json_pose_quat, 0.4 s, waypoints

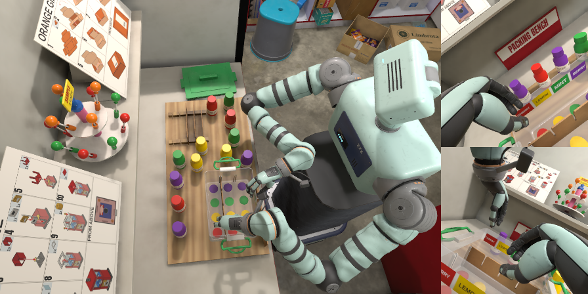R 419 45 173, 47 34 -82, 88 -11 46, 17, tips 13 25 104, 18 54 105, 3 54 105. L 539 110 184, 4 -23 -97, -98 16 -8, 14, tips 12 -26 105, 18 -52 105, 3 -52 105. Base. Camera 617 286 1109, -12 -42 -90, -97 25 1
{"right": {"position": [0.419, 0.045, 0.173], "rotation": [0.046, 0.681, 0.666, 0.300], "gripper": 0.017, "thumb": [0.013, 0.025, 0.104], "index": [0.018, 0.054, 0.105], "middle": [0.003, 0.054, 0.105]}, "left": {"position": [0.539, 0.110, 0.184], "rotation": [0.059, 0.642, -0.758, 0.103], "gripper": 0.014, "thumb": [0.012, -0.026, 0.105], "index": [0.018, -0.052, 0.105], "middle": [0.003, -0.052, 0.105]}, "base": [0.000, 0.000, 0.000]}

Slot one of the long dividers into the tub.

{"right": {"position": [0.382, 0.063, 0.115], "rotation": [0.123, 0.646, 0.663, 0.359]}, "left": {"rotation": [0.058, 0.642, -0.758, 0.103], "gripper": 0.013, "thumb": [0.012, -0.027, 0.104], "middle": [0.003, -0.053, 0.105]}}
